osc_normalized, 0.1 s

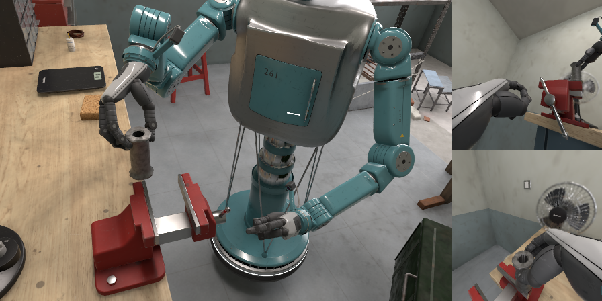R 661 -123 1142, 30 58 -76, 89 -46 0, 29, tips 14 27 124, 21 71 125, 4 71 125. L 573 80 903, 57 -80 -15, -67 -36 -65, 0, tips 33 -78 95, 29 -110 121, 5 -40 64. Camera 1048 201 1520, -72 -29 -63, -43 90 8

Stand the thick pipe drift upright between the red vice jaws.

[0.011, 0.116, -0.050, 0.003, -0.002, 0.053, 0.71, 0.000, 0.000, 0.000, 0.000, 0.000, 0.000, 0.000, 0.000, 0.000, 0.000, 0.000, 0.000, 0.000, 0.000, 0.000, 1.00, 0.000, 0.000, 0.000, 0.000, 0.000, 0.000, 0.000, 0.000, 0.000]
